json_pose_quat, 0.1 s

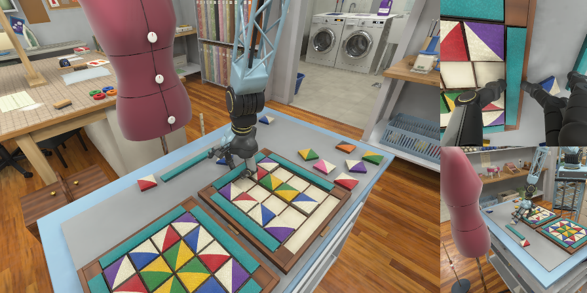R 603 -331 48, 9 -12 -99, 82 -56 15, 26, tips 0 -26 176, 30 110 168, 0 23 178, -30 111 167. Base. Camera 499 240 563, 22 -78 -58, -97 -24 -5
{"arm": {"position": [0.603, -0.331, 0.048], "rotation": [0.076, 0.883, 0.463, 0.012], "gripper": 0.026, "thumb": [0.000, -0.026, 0.176], "index": [0.030, 0.110, 0.168], "middle": [0.000, 0.023, 0.178], "ring": [-0.030, 0.111, 0.167]}, "base": [0.000, 0.000, 0.000]}

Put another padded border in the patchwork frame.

{"arm": {"position": [0.603, -0.330, 0.048], "gripper": 0.012, "thumb": [0.000, -0.024, 0.175], "index": [0.030, 0.111, 0.167], "middle": [0.000, 0.020, 0.177]}}
